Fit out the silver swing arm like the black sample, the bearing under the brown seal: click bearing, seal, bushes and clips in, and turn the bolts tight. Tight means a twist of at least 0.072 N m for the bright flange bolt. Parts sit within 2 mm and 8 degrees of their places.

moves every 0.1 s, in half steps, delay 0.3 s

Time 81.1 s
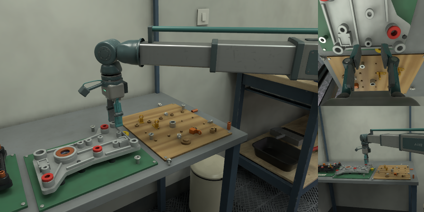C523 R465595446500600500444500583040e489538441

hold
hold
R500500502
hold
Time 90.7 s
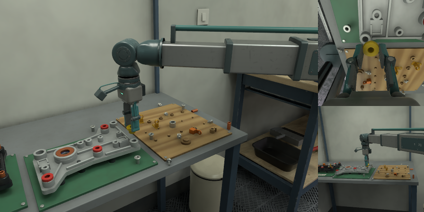C523 R474591428500600500442500582030e498535424

R344502454500502500500
R344502454
R346504456500502500500
R356508457
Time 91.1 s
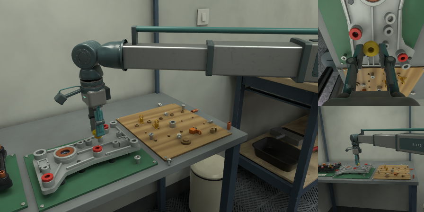C523 R448591421500600500443500582030e473535418

R374512461500502502500
R404518473
R438520483
R467516490
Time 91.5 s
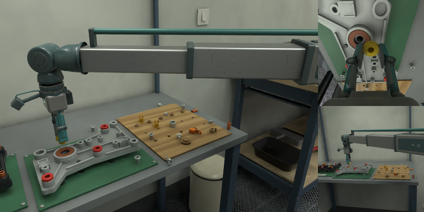C523 R423592414500600500444500583030e448535412

hold
hold
hold
hold
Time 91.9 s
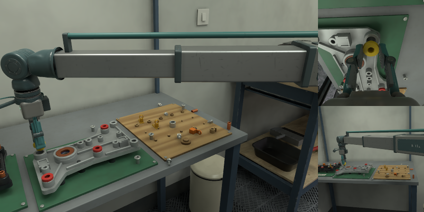C523 R410595410500600500444499583030e435538409

R502506500
R502512500498502498500
R502520500
R500524500
R500524500
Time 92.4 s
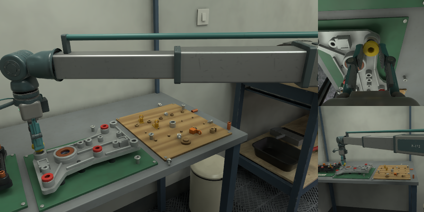C523 R410596410500600500444499583030e435538409

R500522498
R500514498
hold
hold
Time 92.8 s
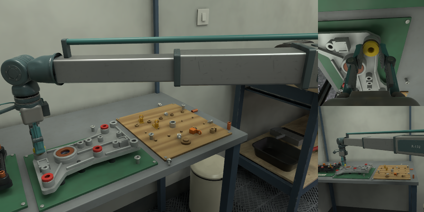C523 R410599411500600500445500584030e434541409

R500504500500498498513
hold
hold
R500500500500500500500
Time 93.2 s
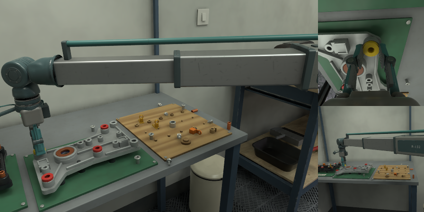C523 R410600410500600500445500584030e434543409

hold
hold
R500496500
R500490500
R500482500
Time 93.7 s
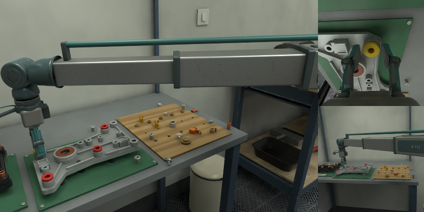C523 R410600410501600500444500583044e434543409

R500478500
R500480500500500502500
hold
hold
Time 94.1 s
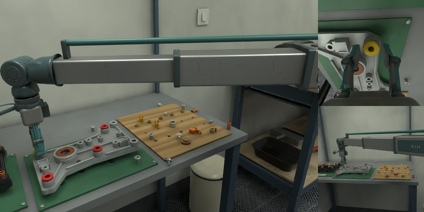C523 R410599410501600500444500583044e434542409

hold
R500500500500500500470
hold
hold
hold
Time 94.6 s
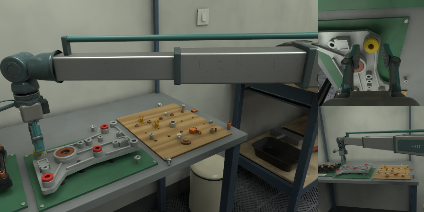C523 R410597410500600500444500583044e435540409

hold
hold
R500502500
R500508500
